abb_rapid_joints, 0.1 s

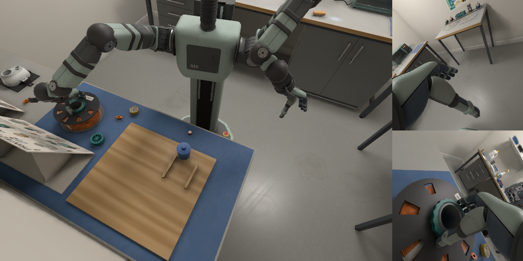R joints 124 18 -30 74 34 -76 107, 376 -533 904, -1 0 -100, -99 -11 1, 81, tips 12 -9 104, 18 88 105, 3 86 105, -11 81 102. L joints 170 21 20 132 82 -34 92, 331 378 1041, 25 16 -96, 54 -84 0, 81, tips 13 10 103, 18 -89 104, 3 -89 105, -11 -90 102. Torso joints 661. Base. Camera 900 117 1631, -57 -10 -82, -20 98 2
T_ROB_R: MoveAbsJ [123.6,17.9,-30.4,74.0,34.1,-75.8,106.8], vmax, fine, tool0;
T_ROB_R: g_MoveTo 80.6;
T_ROB_R: Set_thumb [11.9,-9.3,103.6];
T_ROB_R: Set_index [17.9,87.6,104.8];
T_ROB_R: Set_middle [2.8,86.1,105.1];
T_ROB_R: Set_ring [-11.1,80.7,102.4];
T_ROB_L: MoveAbsJ [170.2,20.7,20.1,131.7,82.0,-34.5,91.8], vmax, fine, tool0;
T_ROB_L: g_MoveTo 80.6;
T_ROB_L: Set_thumb [12.6,10.3,103.3];
T_ROB_L: Set_index [17.8,-89.0,104.3];
T_ROB_L: Set_middle [3.3,-89.5,105.3];
T_ROB_L: Set_ring [-10.6,-90.1,102.1];
Set_torso [660.9];
Set_base [0.0,0.0,0.0];

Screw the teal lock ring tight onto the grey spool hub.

T_ROB_R: MoveAbsJ [123.7,17.9,-30.5,74.1,34.1,-75.8,106.7], vmax, fine, tool0;
T_ROB_R: Set_thumb [11.9,-8.3,103.6];
T_ROB_R: Set_index [17.9,88.6,103.7];
T_ROB_R: Set_middle [2.8,88.1,105.1];
T_ROB_R: Set_ring [-11.1,83.7,102.4];
T_ROB_L: MoveAbsJ [170.3,20.7,20.1,131.8,82.0,-34.5,91.9], vmax, fine, tool0;
Set_base [0.1,0.2,0.0];
